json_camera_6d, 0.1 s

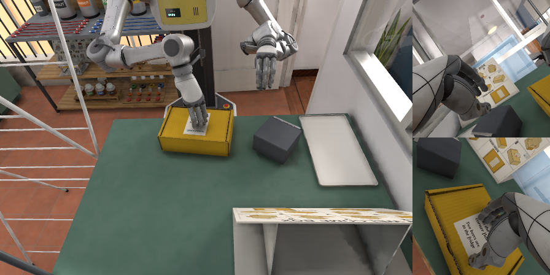R -35 -84 874, 0 59 81, 40 74 -54, 74, tips 11 6 133, 26 95 135, 7 97 135, -12 97 131. L 183 -175 826, -4 100 7, 14 -6 99, 22, tips 15 -32 134, 25 -69 135, 7 -69 135, -11 -70 131. Base. Camera 690, -7 -66 -75
{"right": {"position": [-0.035, -0.084, 0.874], "rotation": [0.915, -0.325, 0.240, 0.404, 0.741, -0.536], "gripper": 0.074, "thumb": [0.011, 0.006, 0.133], "index": [0.026, 0.095, 0.135], "middle": [0.007, 0.097, 0.135], "ring": [-0.012, 0.097, 0.131]}, "left": {"position": [0.183, -0.175, 0.826], "rotation": [-0.989, -0.053, 0.141, 0.144, -0.061, 0.988], "gripper": 0.022, "thumb": [0.015, -0.032, 0.134], "index": [0.025, -0.069, 0.135], "middle": [0.007, -0.069, 0.135], "ring": [-0.011, -0.070, 0.131]}, "base": [0.000, 0.000, 0.000]}

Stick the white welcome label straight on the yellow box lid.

{"right": {"position": [-0.041, -0.064, 0.862], "rotation": [0.918, -0.313, 0.242, 0.396, 0.744, -0.538], "gripper": 0.080, "thumb": [0.011, 0.007, 0.134], "index": [0.025, 0.103, 0.135], "middle": [0.006, 0.099, 0.135], "ring": [-0.012, 0.097, 0.131]}, "left": {"position": [0.184, -0.174, 0.826], "rotation": [-0.989, -0.054, 0.139, 0.143, -0.062, 0.988], "gripper": 0.022, "thumb": [0.015, -0.031, 0.134], "index": [0.025, -0.069, 0.135], "middle": [0.007, -0.069, 0.135], "ring": [-0.011, -0.070, 0.131]}, "base": [0.000, 0.000, 0.000]}
